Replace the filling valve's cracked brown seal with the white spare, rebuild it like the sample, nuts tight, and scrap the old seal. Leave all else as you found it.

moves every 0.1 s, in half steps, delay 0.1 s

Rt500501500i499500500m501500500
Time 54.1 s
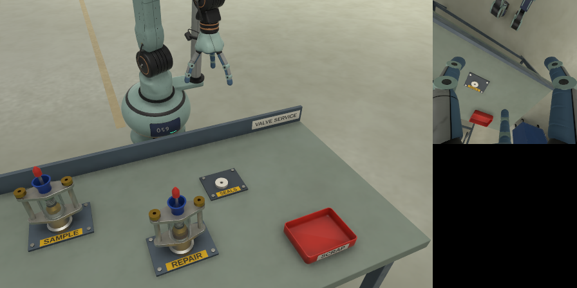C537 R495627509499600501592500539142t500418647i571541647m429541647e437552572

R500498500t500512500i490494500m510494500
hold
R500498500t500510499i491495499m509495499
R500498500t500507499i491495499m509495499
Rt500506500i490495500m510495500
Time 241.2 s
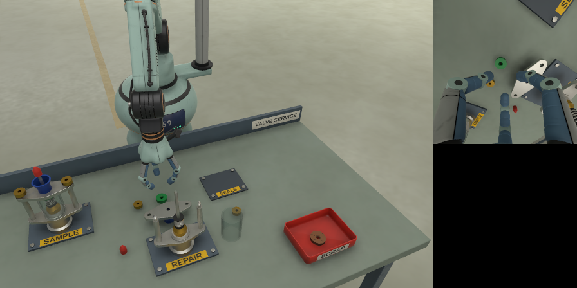C537 R458672428500600500537500407047t500469647i527516647m473516646e454535474

R499536504
hold
hold
hold
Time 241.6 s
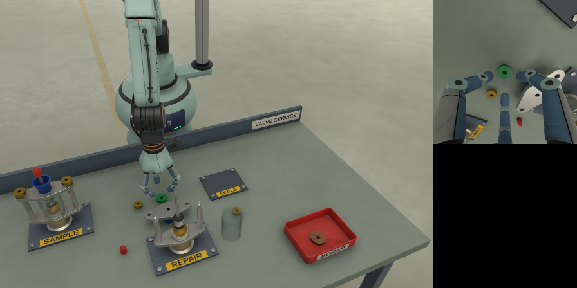C537 R457681430500600500537500407047t500469647i527516647m473516646e454540469

hold
R500500500
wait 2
R500518500
R500534500
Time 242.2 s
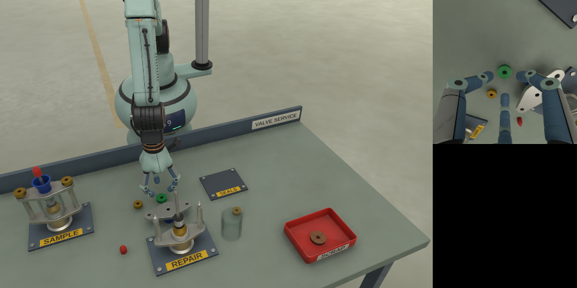C537 R457681430500600500537500407047t500469647i527516647m473516646e454540469

R500540500
R500538500
R500532500
R500526500
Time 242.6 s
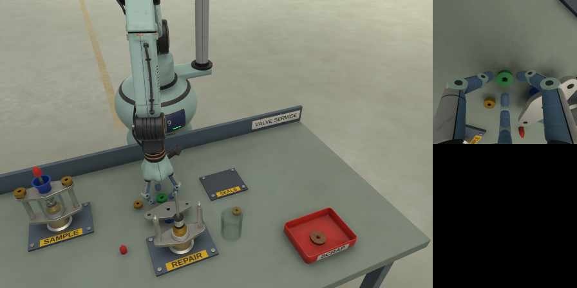C537 R457689430500600500537500407047t500469647i527516647m473516646e455546464

hold
R500504500
hold
Rt500506500i495497500m505497500
Rt500512500i490494500m510494500
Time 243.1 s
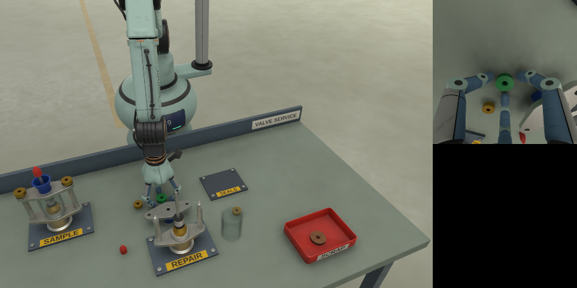C537 R457692430500600500537500407047t500469647i527516647m473516646e455548462

Rt500512500i490494500m510494500
Rt500503499i496498499m504498499
Rt500505497i493496496m506496496
Rt500508496i489494494m510494494
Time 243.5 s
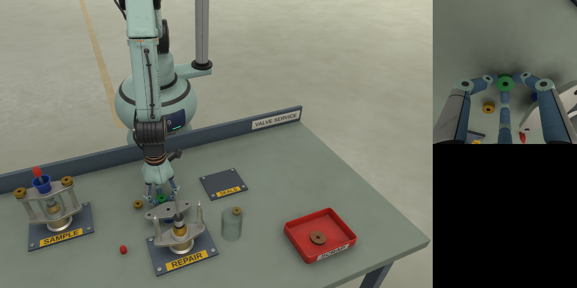C537 R457692430500600500537500407031t500477647i521512647m480512647e455548462

hold
Rm509495496
Ri491494496
hold
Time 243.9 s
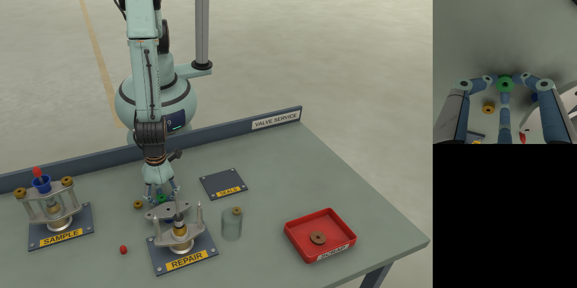C537 R457692430500600500537500407029t500478646i519511646m481511645e455548462

hold
R500482500
R500458500
R502432494
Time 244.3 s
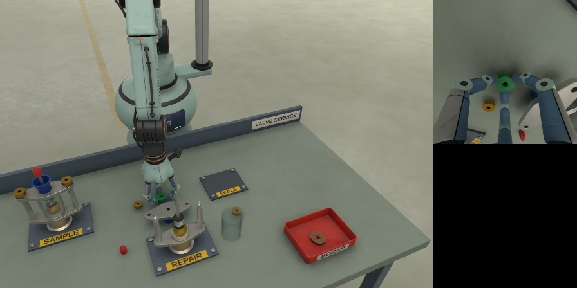C537 R457689430500600500537500407029t500478646i520511646m481511645e455547463

R506412485
R514408473
R519410462
R521414454
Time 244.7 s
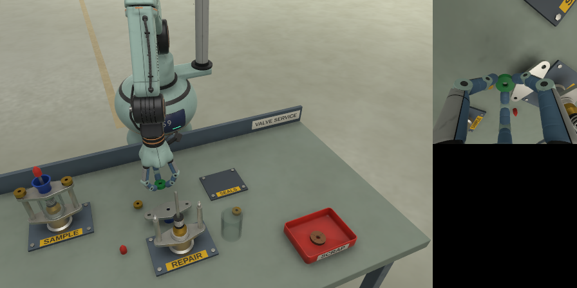C537 R459671425500600499537499407029t500478646i520511646m481511645e454536473

R521414452
R521416452
R522414450
R522416450
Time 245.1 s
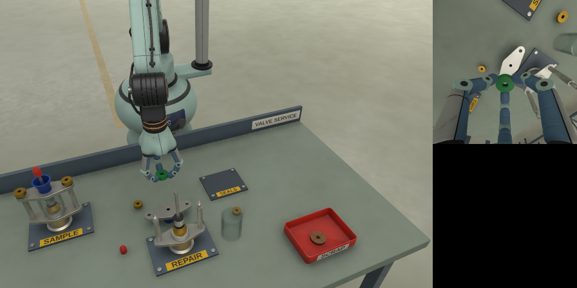C537 R464652415500600500537500407029t500478646i520511646m481511645e455531479

R523420446
R527430439
R532442430
R536466421
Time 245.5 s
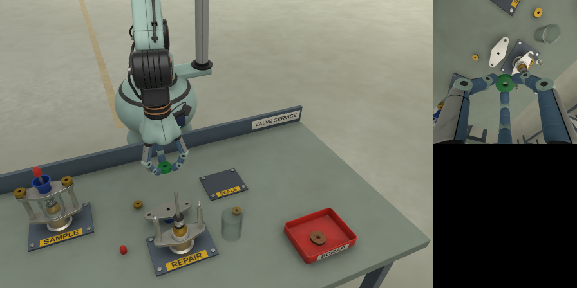C537 R469635402500600500537500407029t500478646i520511646m481511645e456531479

R537492417
R527518437
R516532463
R506522485
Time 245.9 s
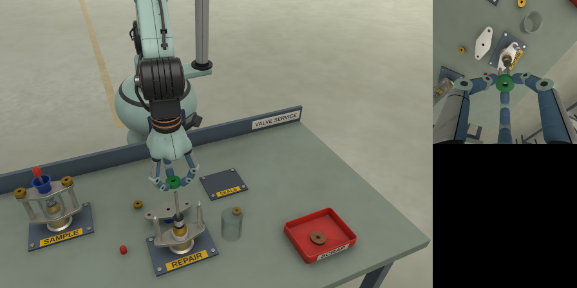C537 R476635387500600500537501407029t500478646i520511646m481511645e459542468

R501508496
Ri491494496m508494497
hold
hold
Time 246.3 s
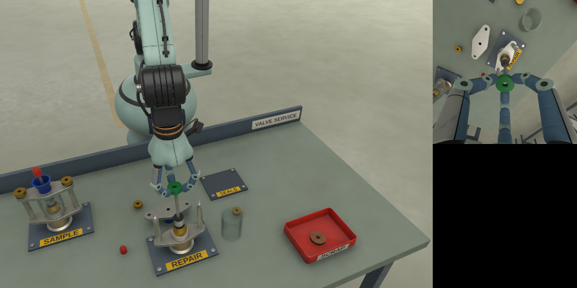C537 R476637386500600500537500407029t500478646i520511646m480511646e460544466

R502504501
R502508501
R502514501
R500520500
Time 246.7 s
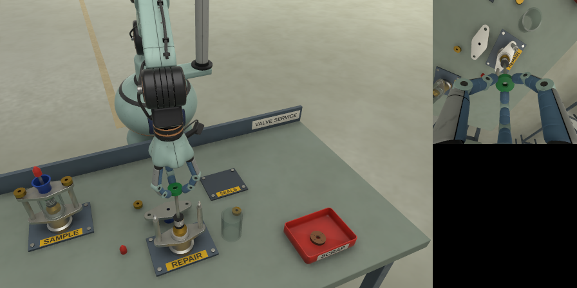C537 R476638386500600500537500407029t500478646i520511646m480511646e460545466

R500532500
R500546500
R500558500
R500564500
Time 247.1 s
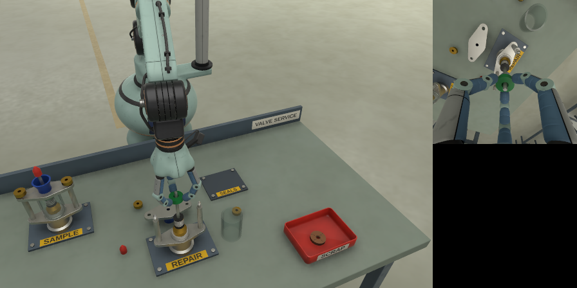C537 R476646386500600500537500407029t500478646i520511646m480511646e460547464

R501560498
R500550500
R500538500
R500524500t500506497i494495497m506496497
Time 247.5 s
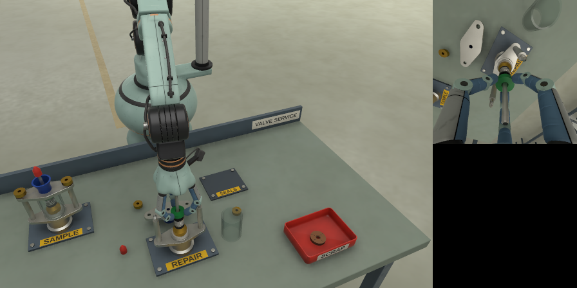C537 R476658386500600500537500407029t500478646i520511646m480511646e461552461

R500512500t500502499i498498499m502499499
Rt500499500i501501500m499501500
Rt500497500i503502500m497502500
Rt500495500i504503500m496502500
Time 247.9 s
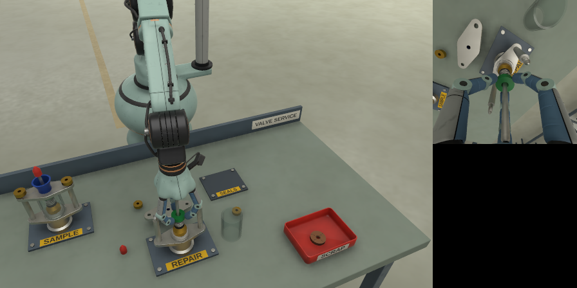C537 R476661386500600500537500407032t500476646i521512646m479512646e461554460

Rt500493500i505503500m495503500
Rt500495500
hold
hold
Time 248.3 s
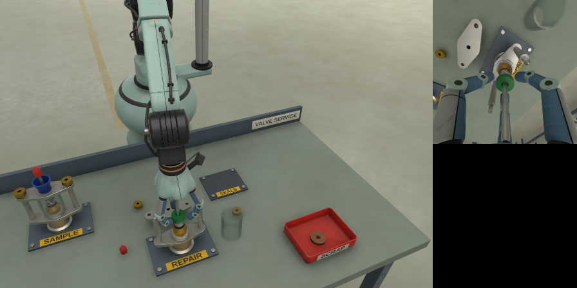C537 R476661386500600500537500407044t500469646i526515646m474515646e461554460

hold
R500478500
R500456500
R499434502i500500501
R499424502
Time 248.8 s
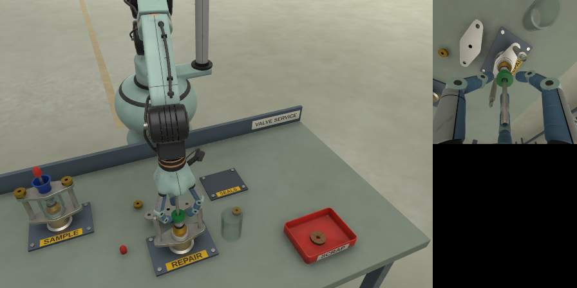C537 R477656386500600500537500407045t500469646i526515646m474515646e461551461

R500418500
R504420501t500495501i504502500m495503501
R526432509
R555452519t500494500i505503499m495503500
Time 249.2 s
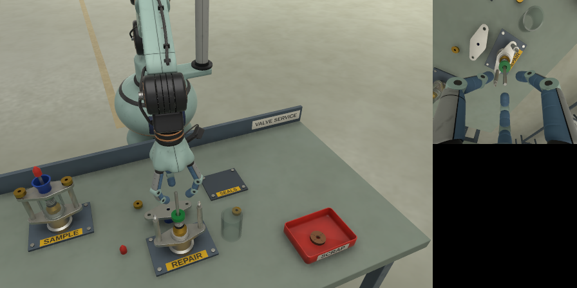C537 R477639386500600499537499407047t500468646i527516647m473515646e460545466

R575482522i504502500m497502500
R582514526t500496500i505503500m496503500
R580542526t500497500
R570558523t500495500i505503500m495503500
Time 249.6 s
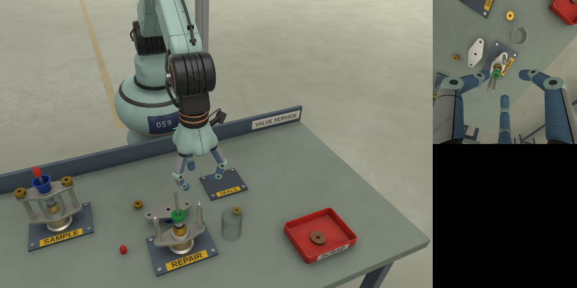C537 R491634391500600500537500407059t500462646i532519647m468519647e466543469

R563570519
R555574517t500496500i503502500m496502500
R546580515t500498500m498501500
R534580511
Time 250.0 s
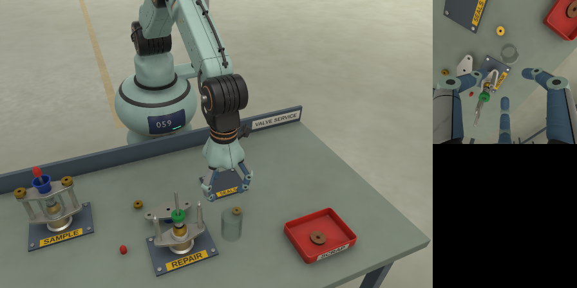C537 R505649395499600500537500407070t500457647i537521647m463521647e474549468

R521572506
R510554503
R502528501
hold
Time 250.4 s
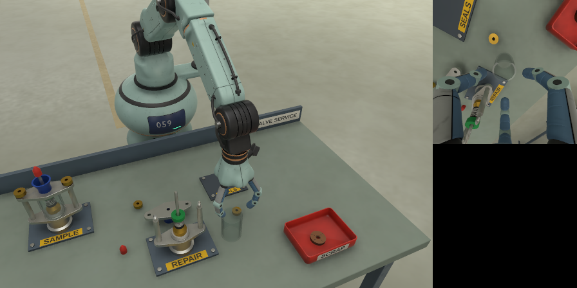C537 R511664397499600500537500407071t500456647i538522647m462522647e479556464

hold
hold
R500500500
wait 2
R500518500
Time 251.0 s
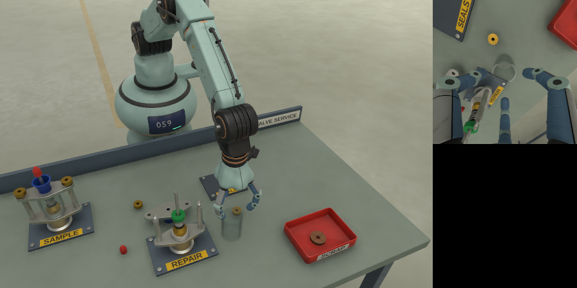C537 R511665397500600500537500407071t500456647i538522647m462522647e479556464

R500536500
R498542499
R498536499
R499530502
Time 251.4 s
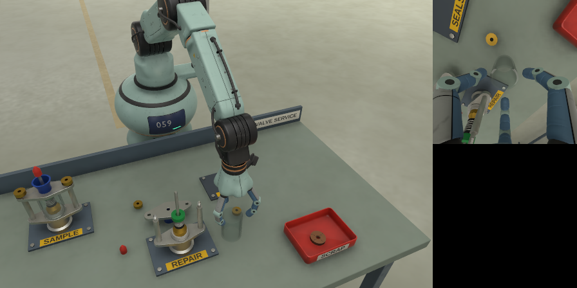C537 R510672397500600500537500407071t500456647i538522647m462522647e479559462

R500526500
R500514500
hold
hold
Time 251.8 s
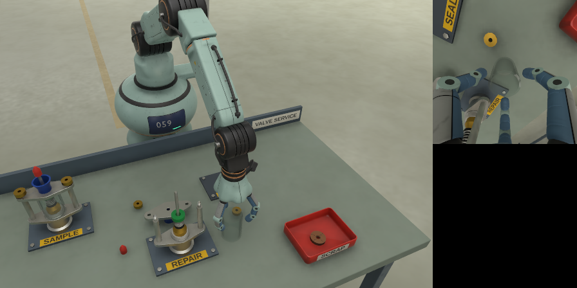C537 R510676397500600500537500407071t500456647i538522647m462522647e480562461

Rt500506500i495497500m505497500
Rt500512500i490494500m510494500
Rt500512500i490494500m510494500
Rt500503499i495497499m505497499
Rt500504498i493495497m507496497
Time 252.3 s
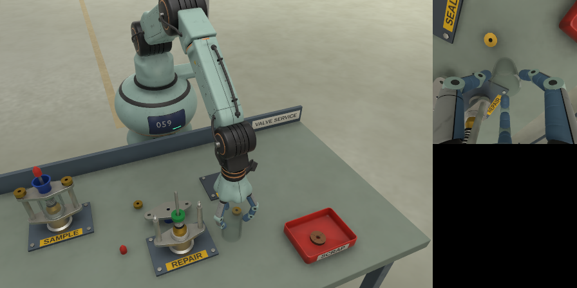C537 R510676397500600500537500407055t500465647i531518647m469518647e480562461

Rt500507497i489493496m510494496
Ri490494497m509495497
hold
hold
R500480500
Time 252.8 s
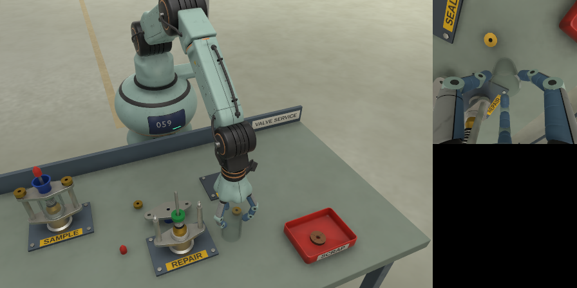C537 R510676397500600500537500407053t500465646i530517646m470517646e480562461

R500456500
R496426499
R492402498
R485390496
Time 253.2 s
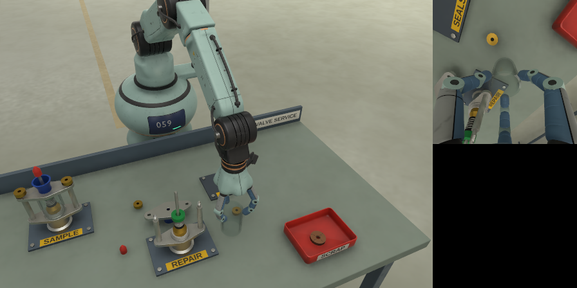C537 R510667397500600500537500407053t500465646i530517646m470517646e479557463

R479388494
R477388494
R477390494
R474392491
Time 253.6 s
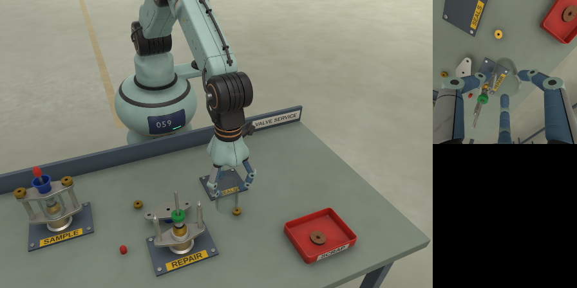C537 R506643396500600499538499407053t500465646i530517646m470517646e474546469

R466398489
R447414481
R424432475
R409464469
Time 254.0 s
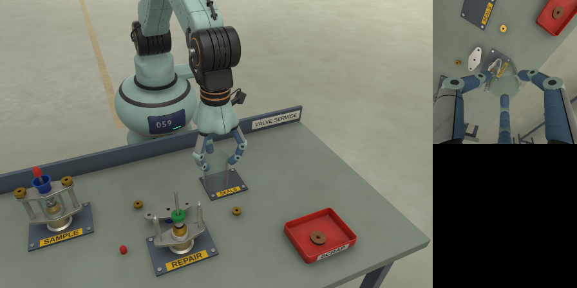C537 R498621393500600499537500407053t500465646i530517646m470517646e468540473

R401488467
R424518475
R455534484
R481526493
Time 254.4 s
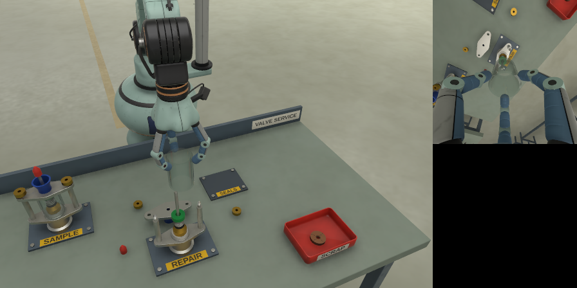C537 R479618387501600500538500407053t500465646i530517646m470517646e460539471

R494510498i491493497
hold
hold
R502530499
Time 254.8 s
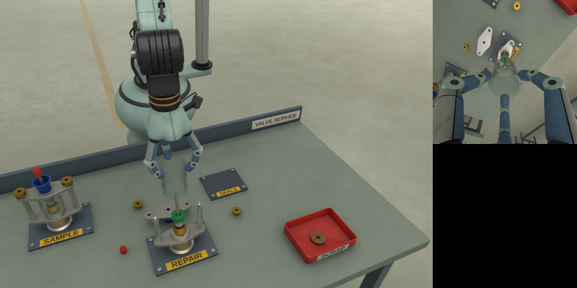C537 R476621386500600500537500407053t500465646i531517646m471517646e459540470

R502562499
R501582498
R501586498
R501592498
